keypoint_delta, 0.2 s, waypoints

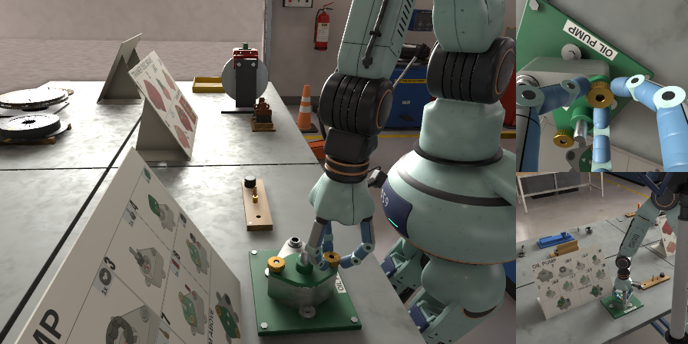R 129 373 448, 0 100 0, 15 0 -99, 25, tips 0 -22 146, 17 9 145, -18 10 146. Base. Camera 456, 1 45 90, 100 -2 0

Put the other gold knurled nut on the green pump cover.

R500500500500500504502500495t500499500i502502500m499502500 B500500500
